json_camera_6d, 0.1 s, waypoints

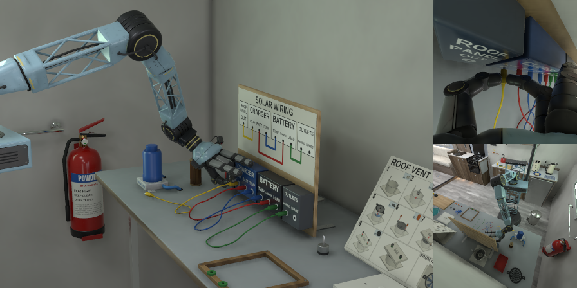R 57 133 2323, 71 71 -5, 35 -41 -84, 6, tips 0 -18 158, 30 117 164, 0 12 160, -30 121 161. Camera 780, 0 -97 -25
{"arm": {"position": [0.057, 0.133, 2.323], "rotation": [0.614, -0.578, 0.537, 0.353, -0.407, -0.843], "gripper": 0.006, "thumb": [0.000, -0.018, 0.158], "index": [0.030, 0.117, 0.164], "middle": [0.000, 0.012, 0.160], "ring": [-0.030, 0.121, 0.161]}}

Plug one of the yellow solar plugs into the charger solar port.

{"arm": {"position": [0.063, 0.133, 2.325], "rotation": [0.612, -0.581, 0.536, 0.353, -0.407, -0.843], "gripper": 0.000, "thumb": [0.000, -0.009, 0.154], "index": [0.030, 0.120, 0.161], "middle": [0.000, -0.003, 0.152], "ring": [-0.030, 0.122, 0.159]}}
